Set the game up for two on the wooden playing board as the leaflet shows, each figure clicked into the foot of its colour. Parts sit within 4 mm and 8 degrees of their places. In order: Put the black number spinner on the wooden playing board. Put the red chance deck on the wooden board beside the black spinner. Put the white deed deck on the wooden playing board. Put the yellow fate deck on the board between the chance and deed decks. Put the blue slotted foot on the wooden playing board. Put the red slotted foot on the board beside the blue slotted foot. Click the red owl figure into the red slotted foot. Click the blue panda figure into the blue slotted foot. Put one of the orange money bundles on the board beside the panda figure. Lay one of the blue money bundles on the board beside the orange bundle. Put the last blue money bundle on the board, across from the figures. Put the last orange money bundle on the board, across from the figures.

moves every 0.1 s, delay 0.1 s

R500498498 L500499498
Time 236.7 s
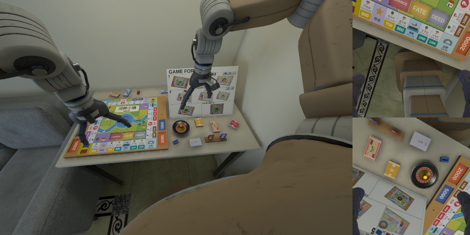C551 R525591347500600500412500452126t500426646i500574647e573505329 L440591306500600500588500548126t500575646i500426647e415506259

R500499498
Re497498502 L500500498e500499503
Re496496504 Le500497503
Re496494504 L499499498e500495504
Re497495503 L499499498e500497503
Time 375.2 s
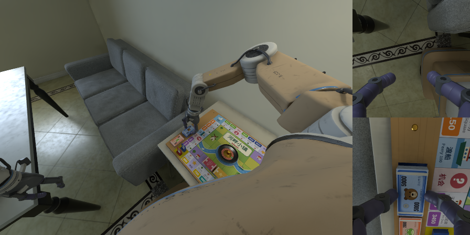C551 R521649347493600494564500423035t500474646i500525646e566544338 L380633268500600500587500549043t500530646i500470647e371535223

hold
hold
R501499499
R502499499
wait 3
R500500499
R500502499
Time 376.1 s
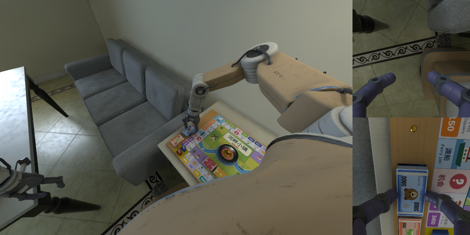C551 R522649347493600494564500423035t500474646i500525646e567545338 L380633268500600500587500549043t500530646i500470647e371535223

R500503499
R501503499
R501503499
R501503499
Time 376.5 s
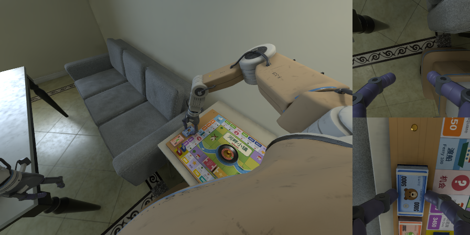C551 R521651347493600494564500423035t500474646i500525646e566546337 L380633268500600500587500549043t500530646i500470647e371535223

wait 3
Rt500506498i500492498
Rt500499500i500499500
Rt500498500i500502500
Rt500496500i500504500
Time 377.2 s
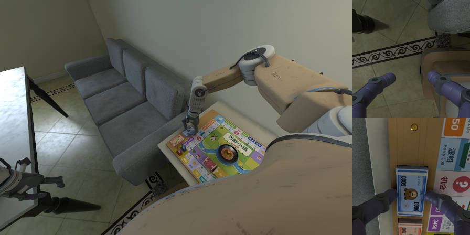C551 R521652347493600494564500423038t500472646i500526646e566546337 L380633268500600500587500549043t500530646i500470647e371535223

Rt500492500i500509500
Ri500510500
Rt500496500i500509500
hold
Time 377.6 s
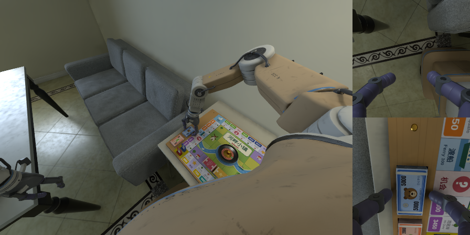C551 R522652347493600494564500423054t500465646i500535646e566546337 L380633268500600500587500549043t500530646i500470647e371535223

Ri500501500
Ri500498500
R501494499
R501486499
R500477500
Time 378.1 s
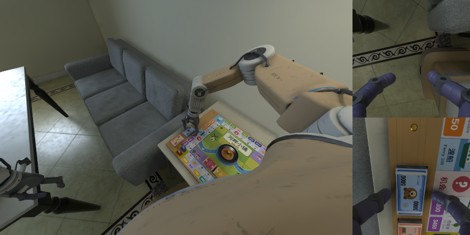C551 R522651347493600494564500423054t500465646i500536646e567545337 L380633268500600500587500549043t500530646i500470647e371535223

R500469500
R500465499
R501465499
R501473499
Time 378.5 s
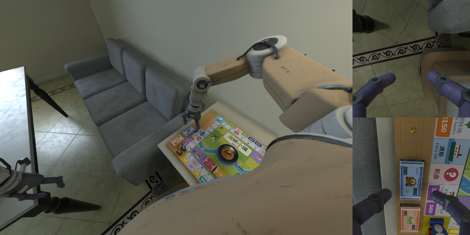C551 R522638347493600494564500423054t500465646i500535646e570537337 L380633268500600500587500549043t500530646i500470647e371535223

R501485499
hold
R500499499
hold
